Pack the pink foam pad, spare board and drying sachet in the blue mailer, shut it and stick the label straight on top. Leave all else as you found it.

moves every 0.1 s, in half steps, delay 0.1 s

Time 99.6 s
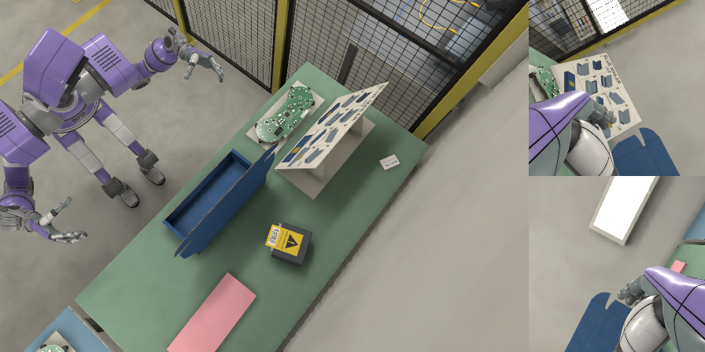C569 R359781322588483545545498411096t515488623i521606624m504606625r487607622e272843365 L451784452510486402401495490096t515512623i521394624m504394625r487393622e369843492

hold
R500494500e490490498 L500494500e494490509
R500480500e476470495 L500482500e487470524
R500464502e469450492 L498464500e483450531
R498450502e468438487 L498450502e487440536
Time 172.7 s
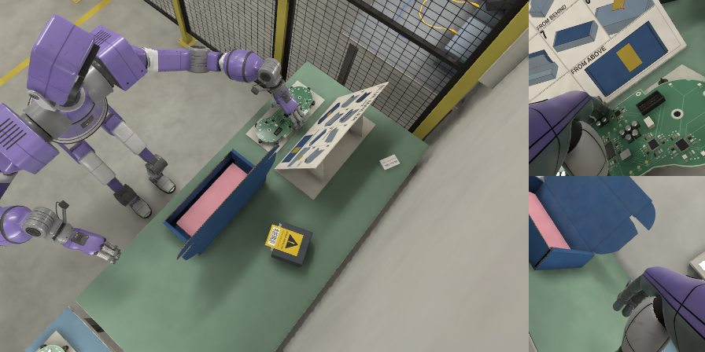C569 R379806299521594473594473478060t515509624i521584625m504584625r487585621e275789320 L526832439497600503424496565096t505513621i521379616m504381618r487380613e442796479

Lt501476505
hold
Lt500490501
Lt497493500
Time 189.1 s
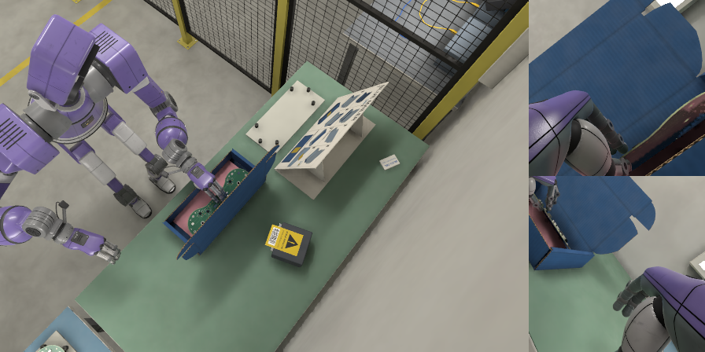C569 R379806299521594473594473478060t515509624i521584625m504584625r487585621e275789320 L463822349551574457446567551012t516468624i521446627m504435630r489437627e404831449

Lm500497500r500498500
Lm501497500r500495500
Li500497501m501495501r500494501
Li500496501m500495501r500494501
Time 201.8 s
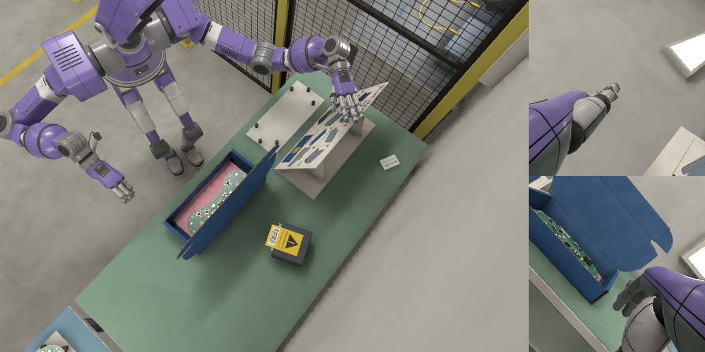C569 R385806352511594468582473450060t515509624i521584625m504584625r487585621e292789404 L566757396509571430491571570029t555396575i526359601m504346602r483354597e507782470

B493540476
B493539476
B493538477
B493536478
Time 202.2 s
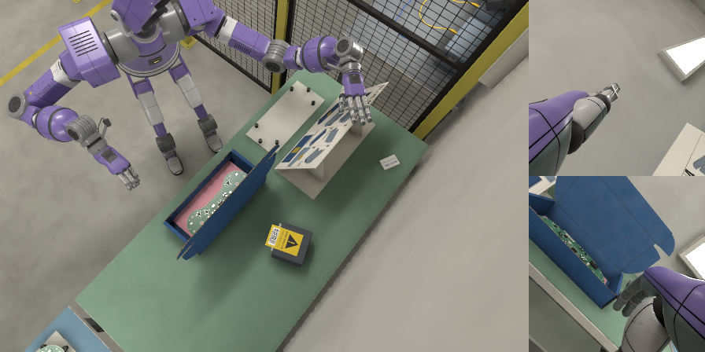C569 R389806364509594467578473444060t515509624i521584625m504584625r487585621e300789422 L572757395504571429497571571029t555396575i526359601m504346602r483354597e519782473

B494534479
B494532480
B494531482
B494528483
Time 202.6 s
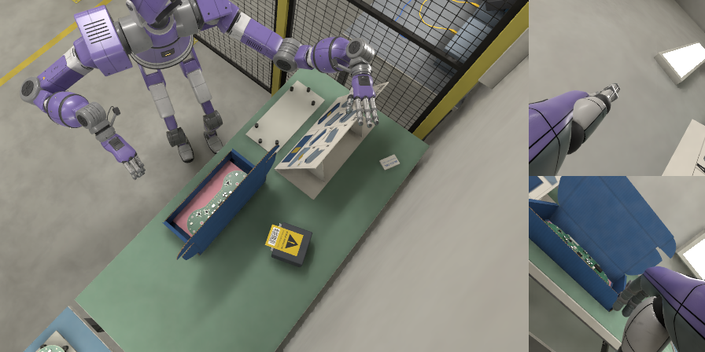C569 R392806373507594466575473440060t515509624i521584625m504584625r487585621e307789437 L577757393500571429501571571029t555396575i526359601m504346602r483354597e529782475

B495526484
B496523486
B496521487
B496519488
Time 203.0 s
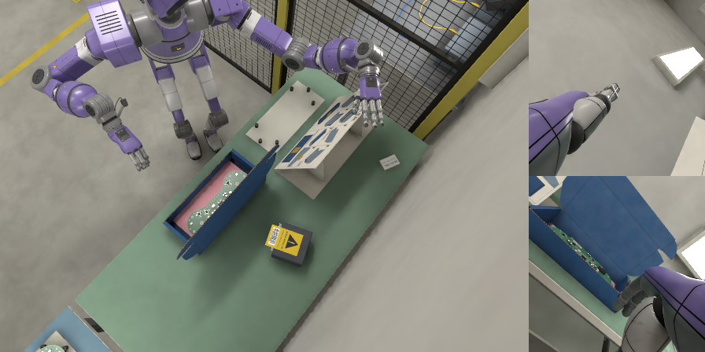C569 R396806381505594466572473436060t515509624i521584625m504584625r487585621e314789448 L581757392497571429504571571029t555396575i526359600m504346602r483354597e537782476

B497516490
B498513492
B498510494
B498507496
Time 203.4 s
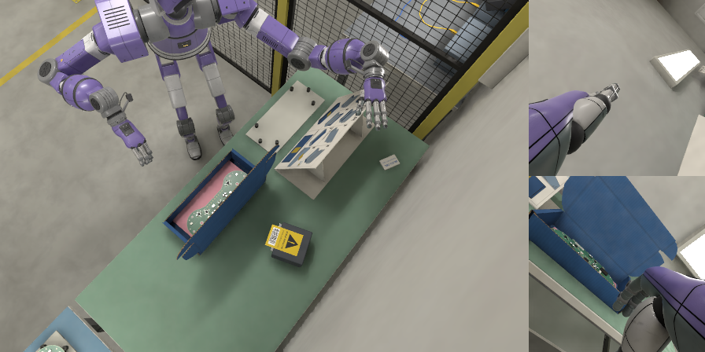C569 R398806385504594466570473434060t515509624i521584625m504584625r487585621e318789455 L584757391494571429506571570029t555396575i526359600m504346602r483354597e542782476

B499505498
hold
hold
hold
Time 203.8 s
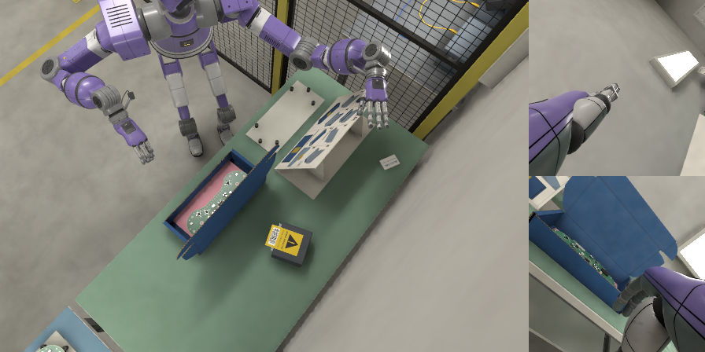C569 R399806387504594466570473434060t515509624i521584625m504584625r487585621e319789457 L585757391494571429507571570029t555396575i526359600m504346602r483354597e543782476

hold
hold
hold
hold
hold
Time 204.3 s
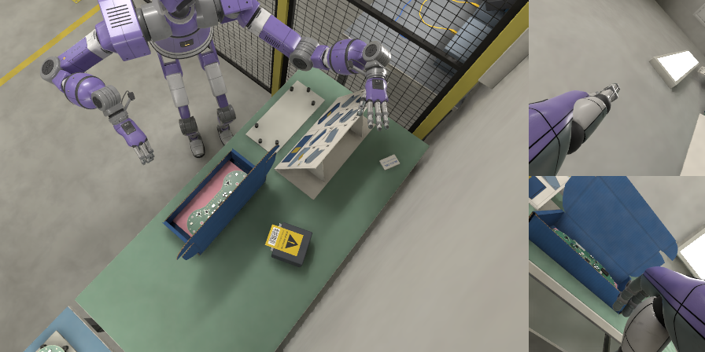C569 R399806386504594466570473434060t515509624i521584625m504584625r487585621e319789457 L585757391494571429507571570029t555396575i526359600m504346602r483354597e543782476

Li499504505m500504505r501503503
Li497509509m500510510r502509510
Lm500510510r502509510
Li498507506m500511509r502510509
Li499508506m500510508r501508507
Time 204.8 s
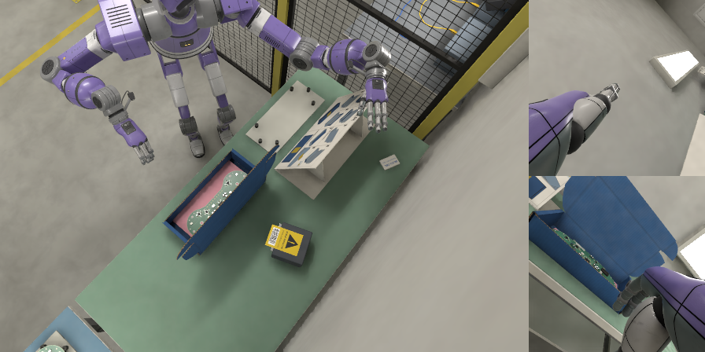C569 R399806386504594466570473434060t515509624i521584625m504584625r487585621e319789457 L585757391494571429507571570021t555396575i524367608m504355611r484363606e543782476

Li499508506m500509506r501507505
Lm500507504
Li500506504
Li500508505m500505502r500504502
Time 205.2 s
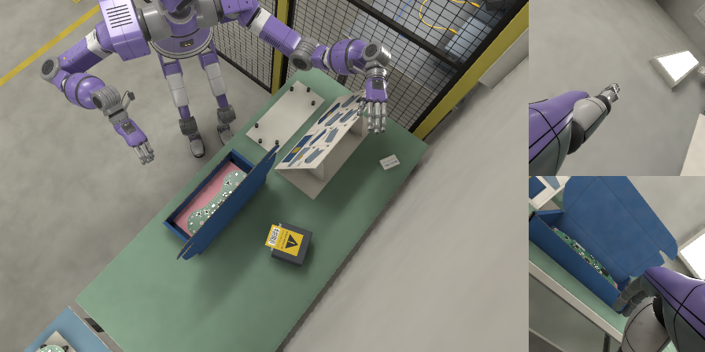C569 R399806386504594466570473434060t515509624i521584625m504584625r487585621e319789457 L585757391494571429507571570010t555396575i522375615m504367620r486373614e543782476

Li499509505m500505502r500505503
Li499507504m500505502r501505503
Lm500505501r501504502
Lm500504501
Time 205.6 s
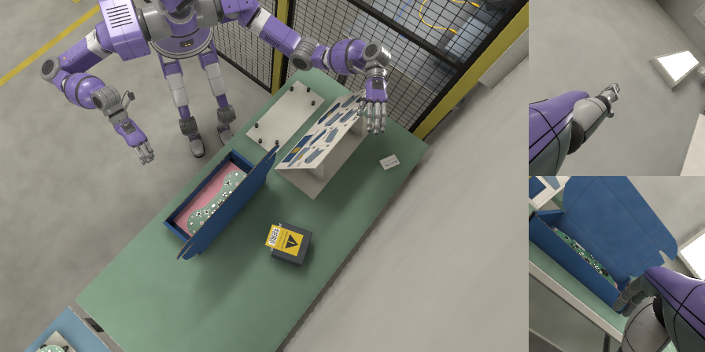C569 R399806386504594466570473434060t515509624i521584625m504584625r487585621e319789457 L585757391494571429507571570002t555396575i522385620m504373622r486377617e543782476

Lm500504501r500502501
Lm500505501r500502501
L500500502
Lm500504500
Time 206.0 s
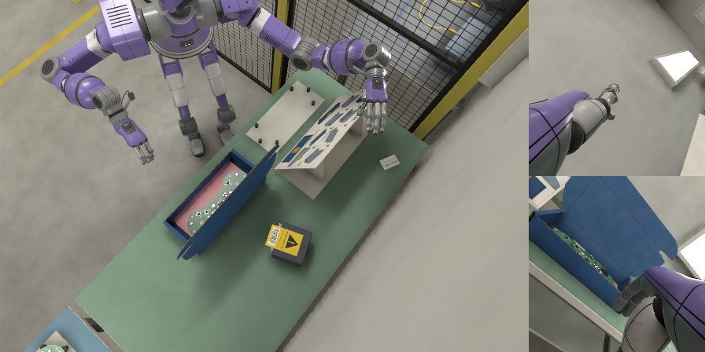C569 R399806386504594466570473434060t515509624i521584625m504584625r487585621e319789457 L585757391494571429507571570000t555396575i522388622m504380624r487381619e543782476

Lt501500500m500504500r500501500
Lr500501500
Lr500502500
Lr500502500 B500501500
Lr500503500 B501505500
B503511500
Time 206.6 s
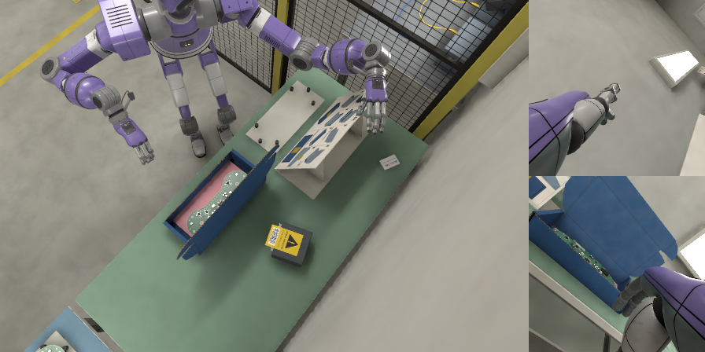C569 R399806386504594466570473434060t515509624i521584625m504584625r487585621e320789457 L585757391494571430507571570000t556396575i522388622m504385624r487384619e543782476

B505518500
B506523499
B507528499
B508532499
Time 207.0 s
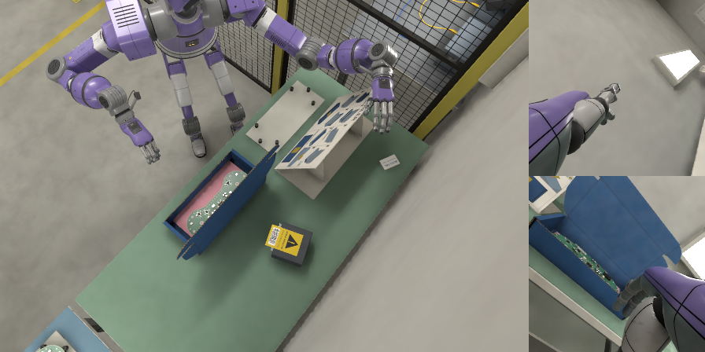C569 R405806387504594466570473434060t515509624i521584625m504584625r487585621e326789458 L591757392494571430507571570000t556396575i522388622m504385624r487386619e550782477

B509535500
B510536500
B510538499
B510537499
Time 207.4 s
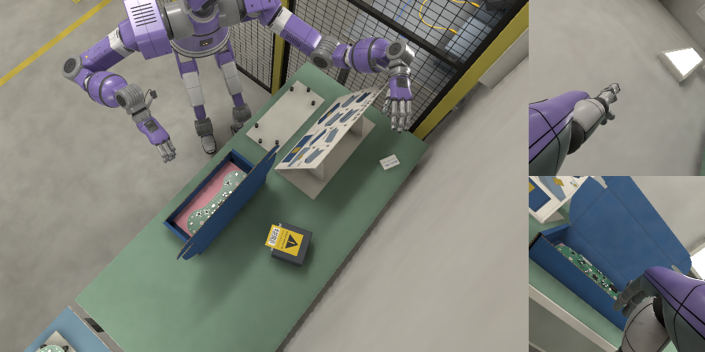C569 R420806388504594466569473433060t515509624i521584625m504584625r487585621e340789459 L606757393494571430507571570000t556396575i522388622m504385624r487386619e564782478

B509536499
B509534499
B508531499
B507526500
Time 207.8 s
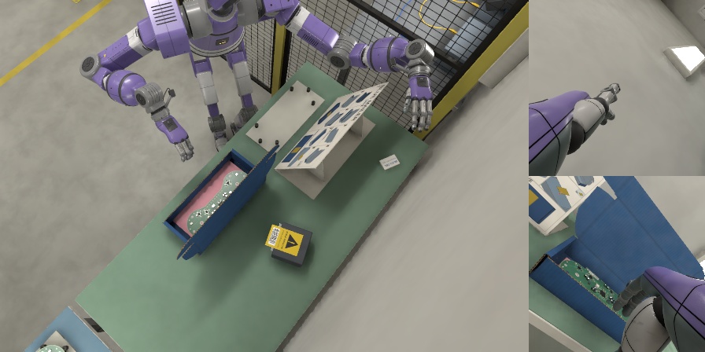C569 R435806390504594466569473433060t515509624i521584625m504584625r487585621e356789461 L621757394493571430507571570000t556396575i522388622m504385624r487386619e580782479

B506522500
B504515500
B503510500
hold
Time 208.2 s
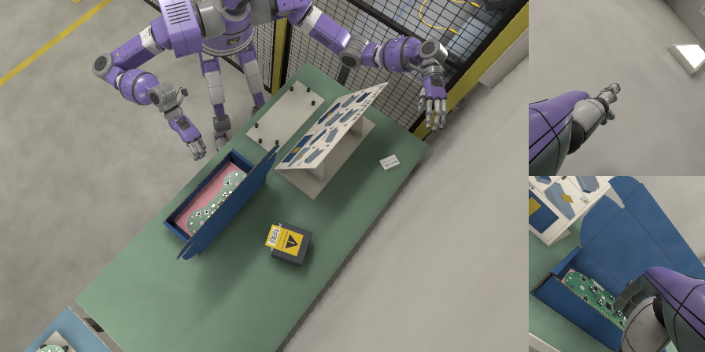C569 R444806390504594466569473433060t515509624i521584625m504584625r487585621e365789462 L631757394493571430507571570000t556396575i522388622m504385624r487386619e589782479

hold
hold
hold
hold
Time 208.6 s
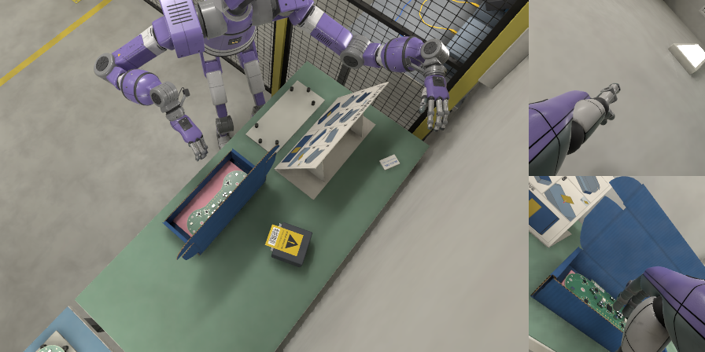C569 R445806390504594466569473433060t515509624i521584625m504584625r487585621e366789462 L631757394493571430507571570000t556396575i522388622m504385624r487386619e590782479

L502506500
L505528505504500499500
L511552508508502500500
L514566511510502500500
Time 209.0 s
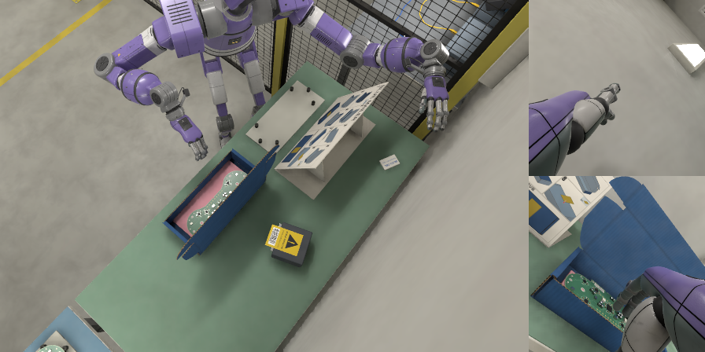C569 R445806390504594466569473433060t515509624i521584625m504584625r487585621e366789462 L632759395494571430507570571000t556396575i522388622m504385624r487386619e590783480

L514568511510502500500
L514570511513502498500
L512568511513502498500
L510570510513500498500
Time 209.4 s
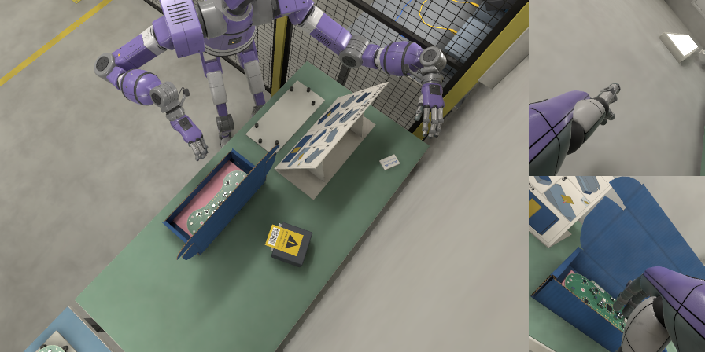C569 R445806390504594466569473433060t515509624i521584625m504584625r487585621e366789462 L634773397493576436509565576000t556396575i522388622m504385624r487386619e590786483

L508568510510500500500
L505566507510502500500
L499564506509504498500
L495564503509504498500
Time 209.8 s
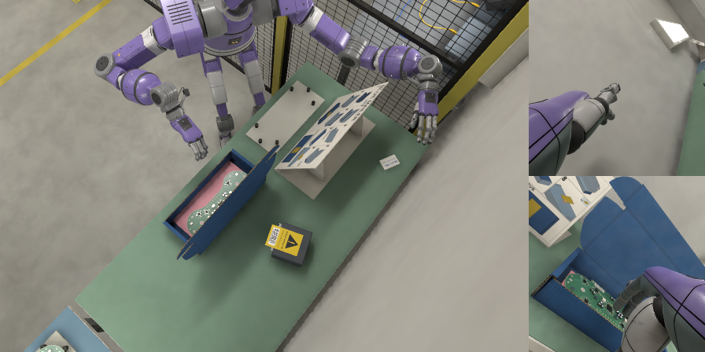C569 R445806390504594466569473433060t515509624i521584625m504584625r487585621e366789462 L636787399493581442509559580000t556396575i522388622m504385624r487386619e590789485

L493560503509502498500
L491560502510502500500
L489560502510502500500
L491562502509504498500
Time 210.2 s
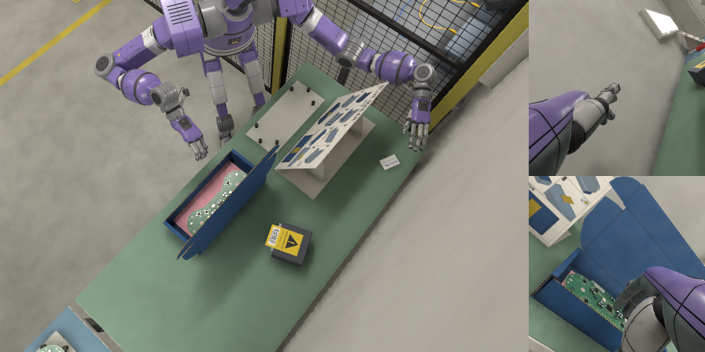C569 R445806390504594466569473433060t515509624i521584625m504584625r487585621e366789462 L635800400492585447512553584000t556396575i522388622m504385624r487386619e588793487

L491560502509504498500
L491562502509502498500
L491556502508502500500
L493538503506502499500
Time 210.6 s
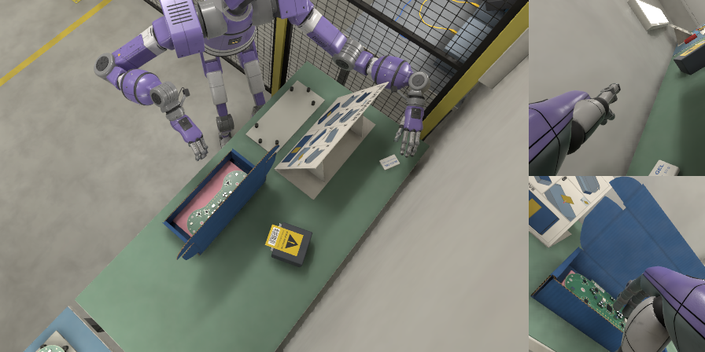C569 R445806390504594466569473433060t515509624i521584625m504584625r487585621e366789462 L633813401492588453514548587000t556396575i522388622m504385624r487386619e586796487

hold
L500500500
hold
L500504498
L501524494498498500500
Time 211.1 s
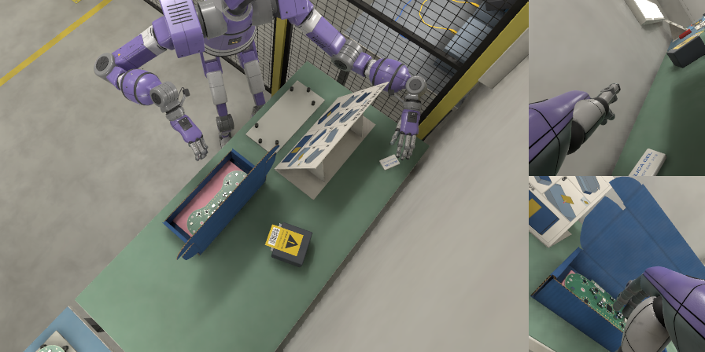C569 R445806390504594466569473433060t515509624i521584625m504584625r487585621e366789462 L632818401492589455515545588000t556396575i522388622m504385624r487386619e586797487

L500546488498496502500
L501558486496494501500
L501560486496494501500
L501560486496494499500
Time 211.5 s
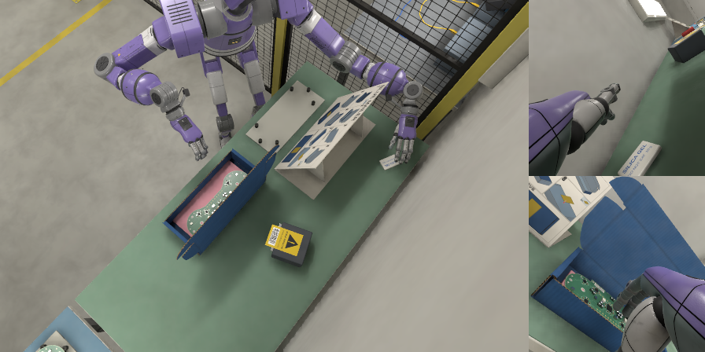C569 R445806390504594466569473433060t515509624i521584625m504584625r487585621e366789462 L632825399493588453513547587000t556396575i522388622m504385624r487386619e584799486

L501558486496494501500
L500550490
L501538496498496500500
L500532500
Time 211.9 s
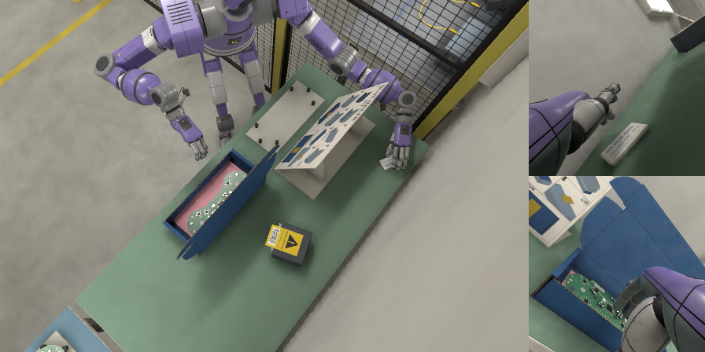C569 R445806390504594466569473433060t515509624i521584625m504584625r487585621e366789462 L633837396494587451509550586000t556396575i522388622m504385624r487386619e582799483

L500524502
L500514510506502499500
L498504518513504498500
L498494528519506498500
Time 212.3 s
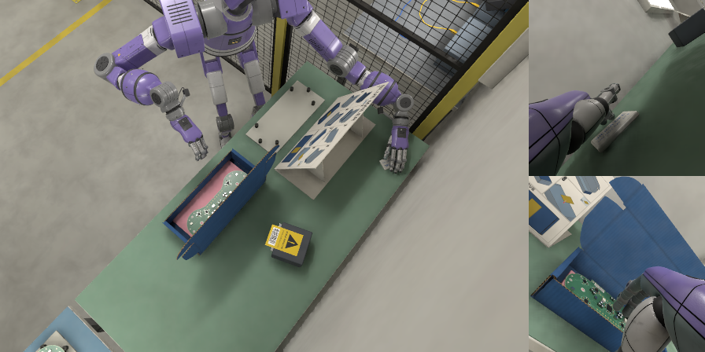C569 R445806390504594466569473433060t515509624i521584625m504584625r487585621e366789462 L632842397495587451509549587000t556396575i522388622m504385624r487386619e582799482

L496490532523506497500
L497486534525506497500i501498499
L497486534525506497500i501499499
L499484535525504497500
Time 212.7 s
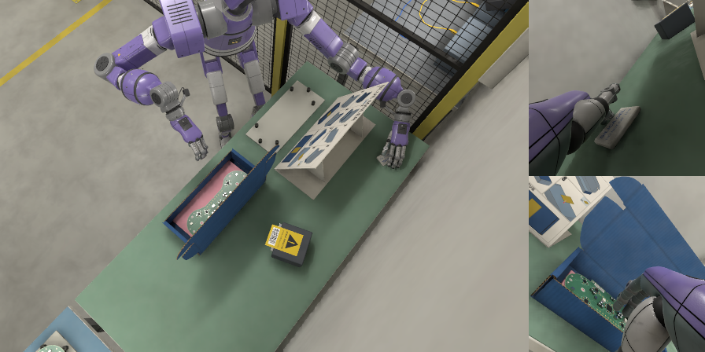C569 R445806390504594466569473433060t515509624i521584625m504584625r487585621e366789462 L632841404495594465514535593000t556396575i522388622m504385624r487386619e583801487

L499484535526504495500
L500484533526504495500
L500484533523504497500i500496498
L501484533523504497500
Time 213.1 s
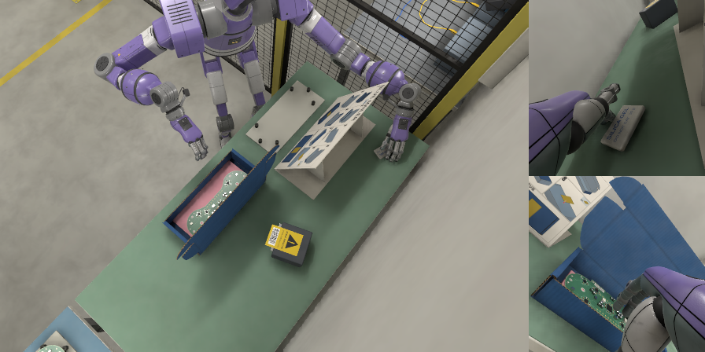C569 R445806390504594466569473433060t515509624i521584625m504584625r487585621e366789462 L632838412497599483517517597000t556396575i522390623m504385624r487386619e586799491

L501484533526504495500
L504482531527502495500
L504482531527502495500i500497499
L506484532526502495500
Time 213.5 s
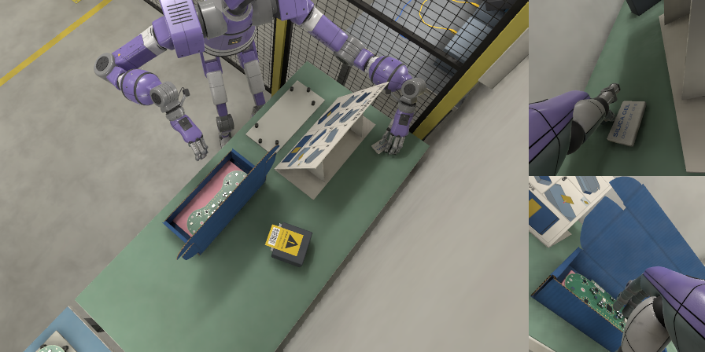C569 R445806390504594466569473433060t515509624i521584625m504584625r487585621e366789462 L632834419500600501520499598000t556396575i522390622m504385624r487386619e589796492

L505482527523502497500
L500480508508504500500
L498474487493508503500
L494476468480514506500
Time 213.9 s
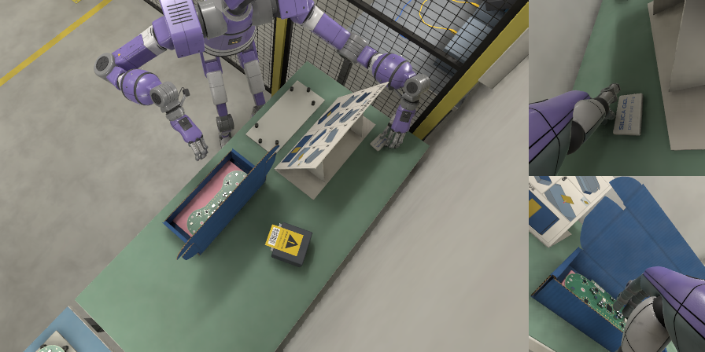C569 R445806390504594466569473433060t515509624i521584625m504584625r487585621e366789462 L633831424503599515521485597000t556396575i522387621m504385624r487386619e591792492

L493478462474516507500
L495488473481510504500
hold
hold
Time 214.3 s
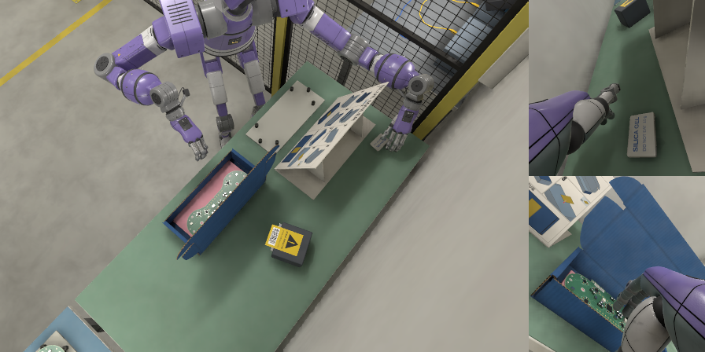C569 R445806390504594466569473433060t515509624i521584625m504584625r487585621e366789462 L632826418500600500530500595000t556396575i522387621m504385624r487386619e591791489

hold
L500500500
L498500500500502500500
L489506502498516500500
L481510502494530499500
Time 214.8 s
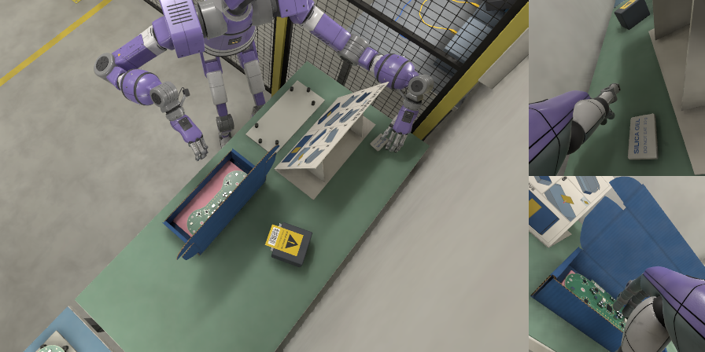C569 R445806390504594466569473433060t515509624i521584625m504584625r487585621e366789462 L632826417500600500532500595000t556396575i522387621m504385624r487386619e590791489

L475514503494538499500
L473514501494540499500
L475514501494538499500
L479514502494534499500
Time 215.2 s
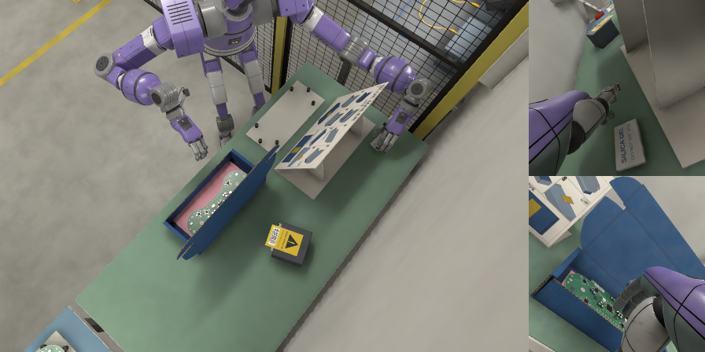C569 R445806390504594466569473433060t515509624i521584625m504584625r487585621e366789462 L626829418500600495556504583000t556396575i522387621m504385624r487386619e590790487

L483518503496526499500
L489524502498514500500
L496526501
L500526500500502500500
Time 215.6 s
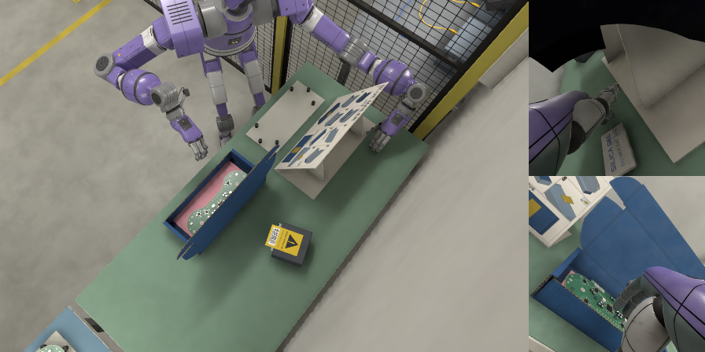C569 R445806390504594466569473433060t515509624i521584625m504584625r487585621e366789462 L623833418500600492568506573000t556396575i522387621m504385624r487386619e589790485

L504516503
L507504504503502496500
L514498509505502495500m499501501
L520494514507502493500m499504502
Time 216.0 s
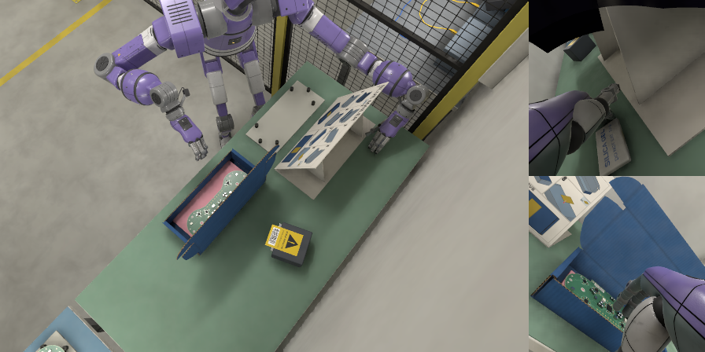C569 R445806390504594466569473433060t515509624i521584625m504584625r487585621e366789462 L624836418501600493569504572000t556396575i522387621m504382623r487386619e589790484

L525494519510504490500m499507503
L527494520513504488500m499508503
L531492520513504488500m500511503
L530494522513504488500m501511503
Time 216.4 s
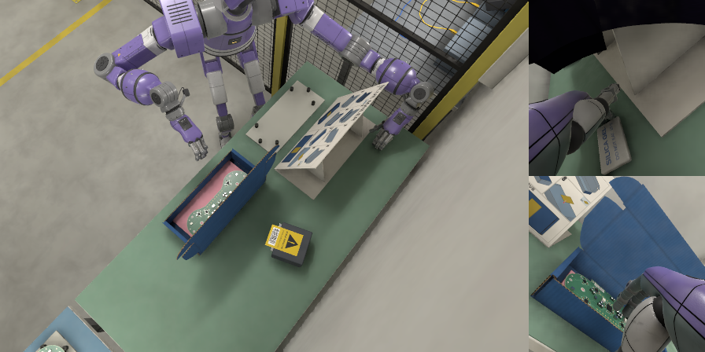C569 R445806390504594466569473433060t515509624i521584625m504584625r487585621e366789462 L629834422507600499571495570000t556396575i522387621m503383624r487386619e591786484

L530494522513504486500m502509502
L528496522513506486500m502507501
L526496522513506486500m502506500
L524494521513502488500m502503500
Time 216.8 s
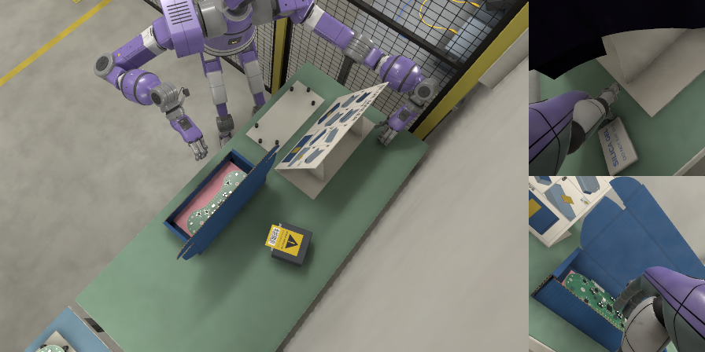C569 R445806390504594466569473433060t515509624i521584625m504584625r487585621e366789462 L635832427515599506573485567000t556396575i522387621m504387625r487386619e592781482

L514486511507494493500m501501500
L500480498500484500500m499498500
L493478486495476503500m498496500
L495484483495470505500
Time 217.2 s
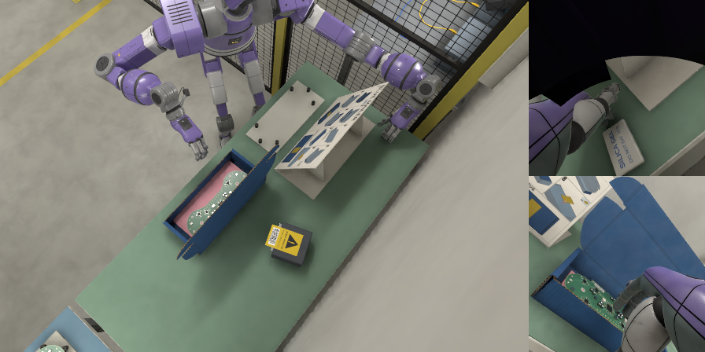C569 R445806390504594466569473433060t515509624i521584625m504584625r487585621e366789462 L637829428517598510568480571000t556396575i522387621m505387624r487386619e593781484

L498492481494468507500
L498496481492468509500
L498498479492466509500
L500498480493466507500
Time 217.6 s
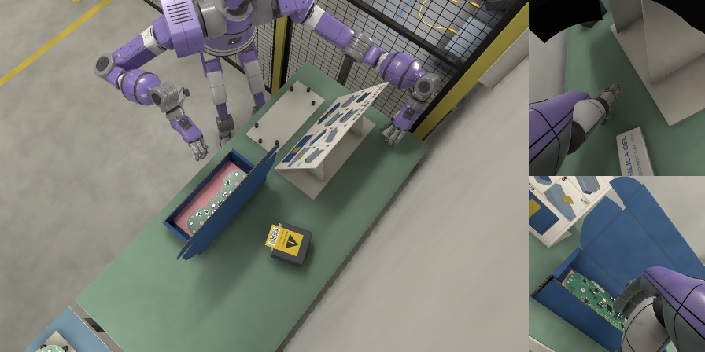C569 R445806390504594466569473433060t515509624i521584625m504584625r487585621e366789462 L637827424510599509551487585000t556396575i522387621m504385624r487386619e593783486

L500498482493466507500
L500498482493466507500
L500498482493466507500
L500498482493468507500
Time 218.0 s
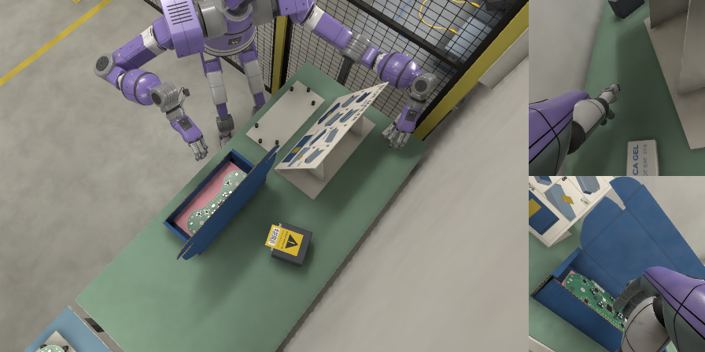C569 R445806390504594466569473433060t515509624i521584625m504584625r487585621e366789462 L636827420503600506529493596000t556396575i522387621m504385624r487386619e592787487

L500498490495480503500
hold
hold
hold
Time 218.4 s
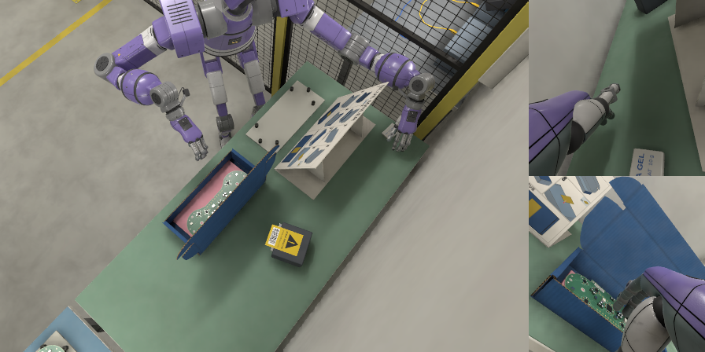C569 R445806390504594466569473433060t515509624i521584625m504584625r487585621e366789462 L636826418501600503517496598000t556396575i522387621m504385624r487386619e591790489

Lt502502501m500501500
Lt518518511i498502501m500518501r500509503
Lt521546529i495505502m500552489r500536501
Lt501574542i494506502m501564465r502568474
Lt459588538i496505502m502544454r503558452
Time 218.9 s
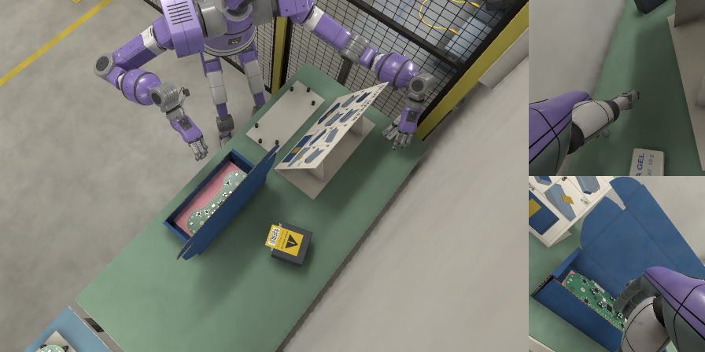C569 R445806390504594466569473433060t515509624i521584625m504584625r487585621e366789462 L636826418501600503517496598004t575427596i518390622m504425619r487414621e591790489

Lt445569520i498503501m502518468r502530451
Lt456540503m501504488
L500500498t482518497m500502493
Lt491507498r500500497
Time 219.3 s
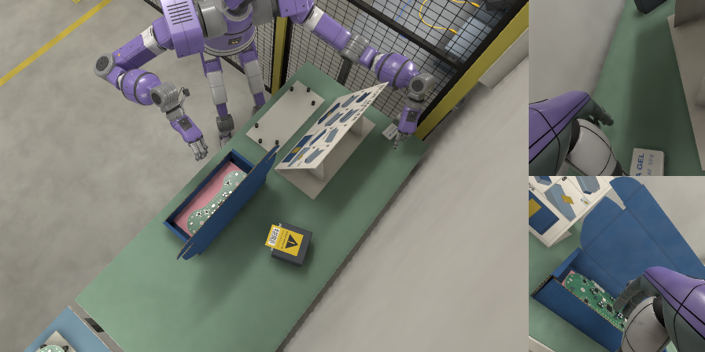C569 R445806390504594466569473433060t515509624i521584625m504584625r487585621e366789462 L636826418501600504517496598067t521507625i515395624m506456579r490460568e591790489

Lm500500496
Le493506493
hold
hold
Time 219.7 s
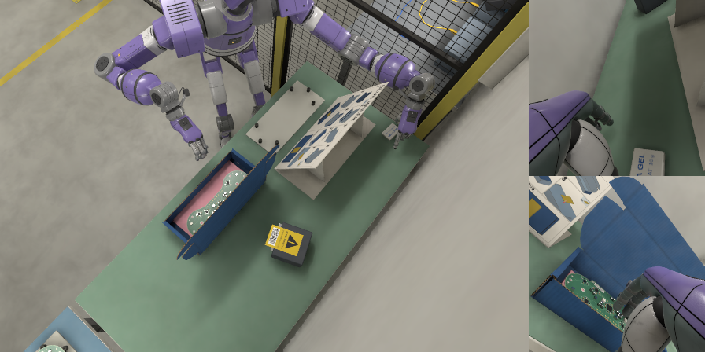C569 R445806390504594466569473433060t515509624i521584625m504584625r487585621e366789462 L636826418501600503517497598072t515512623i515395624m506456574r490460567e591790488

hold
hold
Le494504491
Le488510481
Le482510476
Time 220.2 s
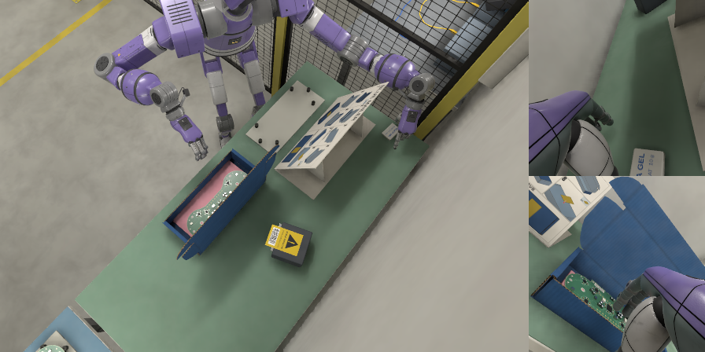C569 R445806390504594466569473433060t515509624i521584625m504584625r487585621e366789462 L636826418501600504517496598072t515512623i515395624m506456574r490460567e590791487

hold
L500500500e492502488
hold
hold
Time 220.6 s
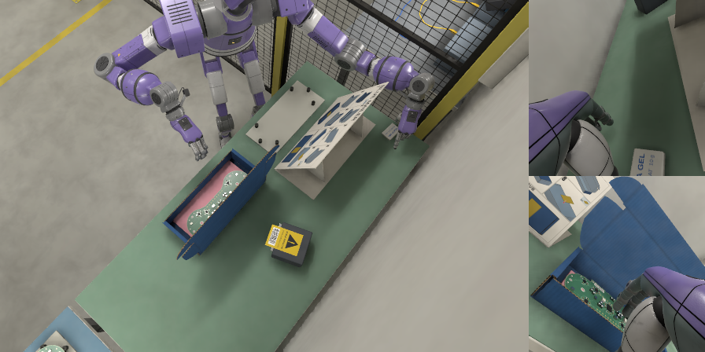C569 R445806390504594466569473433060t515509624i521584625m504584625r487585621e366789462 L636826418501600503517496598072t515512623i515395624m506456574r490460567e587792484

hold
L501502504499484504500t500497501i500504501
L500504510496468507500t500491501i500509501
L500506512496462509500t500489501i500512501
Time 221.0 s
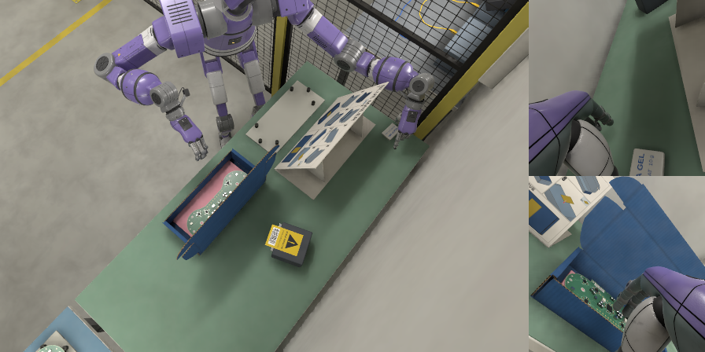C569 R445806390504594466569473433060t515509624i521584625m504584625r487585621e366789462 L636826418500600503514497599070t515511623i515396624m506456574r490460567e587793484

L500506512496462511500t500489500i500513495
L498506512496462511500t500491496i500513489
L498506512496460509500t500490490i500506492
L500506512496462509500t500495493i500502494
